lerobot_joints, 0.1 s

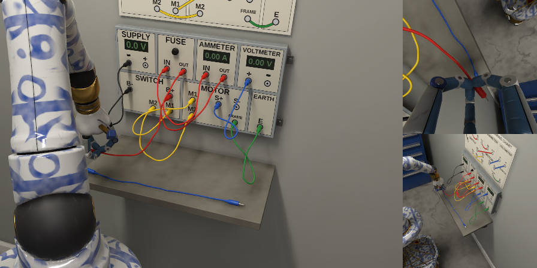R joints -38 25 -12 113 -2 32 -93, 482 195 912, 21 -1 -98, -51 85 -12, 0, tips 0 -1 132, 9 7 133, -10 6 132. Torso joints 519. Base. Camera -290 -312 1456, 85 25 -47, 30 -95 5
{"j1.pos": -38.0, "j2.pos": 24.9, "j3.pos": -11.9, "j4.pos": 112.9, "j5.pos": -1.9, "j6.pos": 32.0, "j7.pos": -92.6, "grip.pos": 0, "thumb_x.pos": 0.0, "thumb_y.pos": -1.3, "thumb_z.pos": 132.3, "index_x.pos": 9.4, "index_y.pos": 6.7, "index_z.pos": 132.6, "middle_x.pos": -9.6, "middle_y.pos": 5.7, "middle_z.pos": 131.6, "t1.pos": 519.4, "forward.pos": 0.0, "left.pos": 0.0, "turn_left.pos": 0.0}

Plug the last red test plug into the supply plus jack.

{"j1.pos": -39.7, "j2.pos": 21.7, "j3.pos": -14.5, "j4.pos": 113.6, "j5.pos": -0.3, "j6.pos": 33.7, "j7.pos": -84.9, "grip.pos": 0, "thumb_x.pos": 0.0, "thumb_y.pos": 4.1, "thumb_z.pos": 128.4, "index_x.pos": 1.9, "index_y.pos": 1.2, "index_z.pos": 127.1, "middle_x.pos": -3.3, "middle_y.pos": 2.3, "middle_z.pos": 127.7, "t1.pos": 519.3, "forward.pos": 0.1, "left.pos": 0.0, "turn_left.pos": 0.0}
